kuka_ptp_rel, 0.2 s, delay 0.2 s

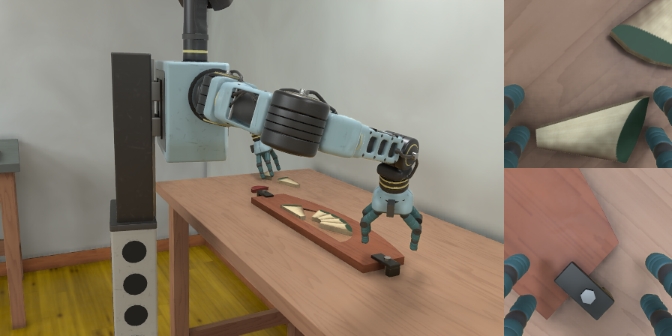R joints 77 84 -92 114 91 -59 64, 440 -320 77, 20 26 -94, 81 -59 1, 87, tips 19 -52 131, 19 51 131, -19 52 131, -19 -51 131. L joints 79 88 -104 81 -69 50 -139, 440 538 23, 30 -18 -94, -53 -85 0, 97, tips 19 57 131, 19 -56 131, -19 -57 131, -19 56 131. Torso joints 723. Base. Camera -138 -1192 453, 27 94 -22, 96 -27 3

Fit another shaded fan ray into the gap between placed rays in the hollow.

R: GRIP(87.3)
L: PTP_REL {A1 0.00, A2 -0.11, A3 0.03, A4 -0.17, A5 0.06, A6 0.06, A7 -0.07}
L: GRIP(87.6)
L: SET_thumb({thumb_x 0.0, thumb_y -5.6, thumb_z -0.8})
L: SET_index({index_x 0.0, index_y 4.3, index_z 0.1})
L: SET_middle({middle_x 0.0, middle_y 4.5, middle_z -0.2})
L: SET_ring({ring_x 0.0, ring_y -5.3, ring_z 0.1})
